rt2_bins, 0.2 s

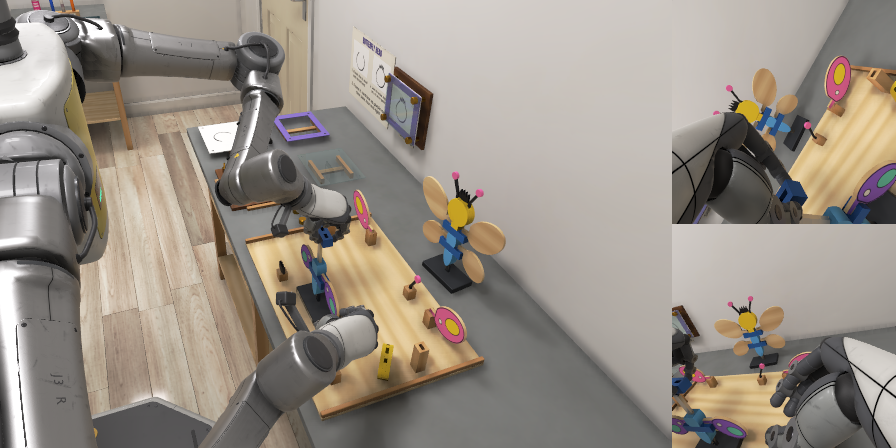R 451 -248 240, 7 76 -64, 100 -9 0, 18, tips 16 33 135, 26 68 136, 6 67 135, -11 43 71. L 523 -27 232, 10 34 -93, -98 20 -3, 8, tips 16 -34 134, 17 -67 135, 7 -48 67, -11 -46 60. Base. Camera 192 -793 901, 33 72 -60, 92 -38 4

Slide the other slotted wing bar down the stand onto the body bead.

0 128 128 128 128 128 128 210 128 128 128 128 128 128 128 128 128 128 128 128 126 127 126 132 128 138 255 128 128 128 128 128 128 128 128 128 128 128 128 128 128 128
